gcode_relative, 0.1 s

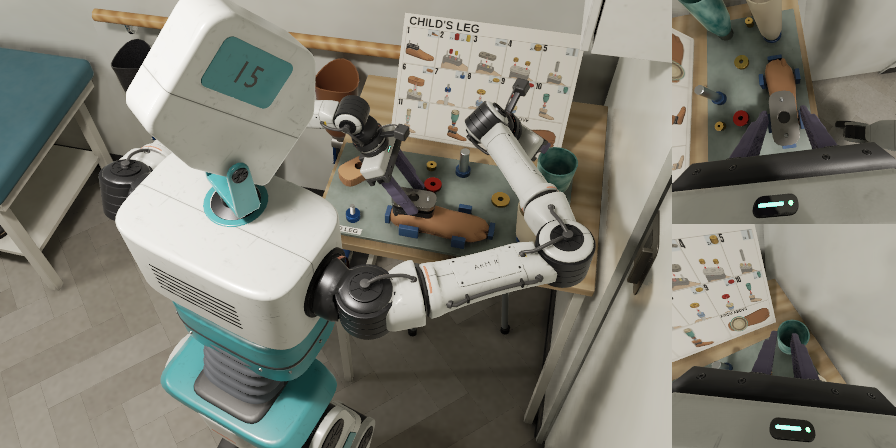R 644 -315 205, 66 -24 -71, -34 -94 0, 26. L 468 -117 107, 13 -48 -87, -97 -26 0, 60. Base. Camera -400 -527 1285, 49 35 -80, 51 -86 -7

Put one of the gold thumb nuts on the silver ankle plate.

T1 G91 G1 X0.2 Y-6.6 Z2.5
T2 G91 G1 X1.0 Y0.4 Z7.4 A-0.3 B0.0 C0.2 S59.8
